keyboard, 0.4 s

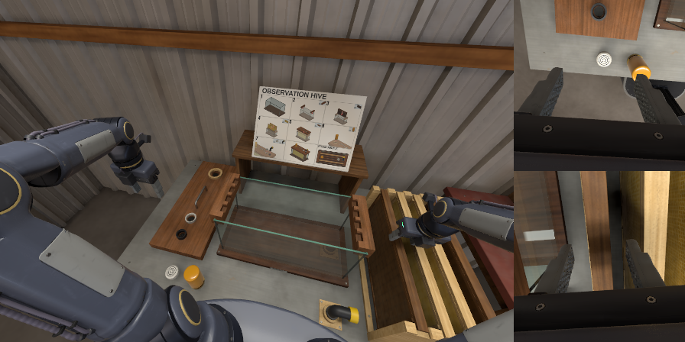R 481 615 300, 4 98 20, 97 1 -23, 54. L -347 488 400, -1 100 0, 97 1 -23, 74. Base. Camera 891, 0 70 71, 100 0 0

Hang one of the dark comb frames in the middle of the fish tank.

R> f28
